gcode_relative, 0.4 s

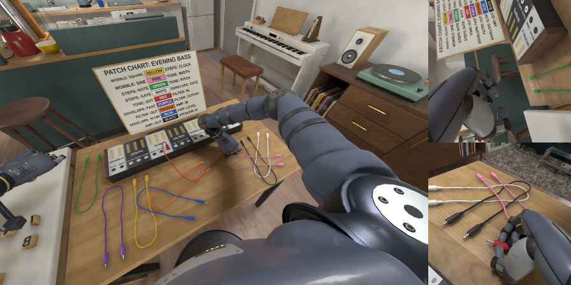R 497 -294 1, 14 -38 -91, -94 -35 1, 0, tips 18 35 105, 19 56 107, 7 44 71, -10 41 63, -21 39 57. L 560 403 175, 66 38 -64, -50 87 0, 10, tips 18 -29 106, 18 -65 107, 6 -43 74, -10 -40 66, -22 -39 60. Base. Camera 121 -29 604, 58 -24 -78, -38 -93 0

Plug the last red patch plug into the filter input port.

T1 G91 G1 X-0.5 Y-0.2 Z27.1
T1 M100 (thumb) -0.5 -8.9 5.9
T1 M100 (index) -1.4 6.1 6.6
T1 M100 (middle) 0.0 0.1 -4.0
T1 M100 (ring) 0.1 -0.1 -2.5
T1 M100 (little) -0.5 0.4 -2.5
T2 G91 G1 X0.0 Y0.0 Z0.0 A0.0 B0.0 C0.0 S10.5
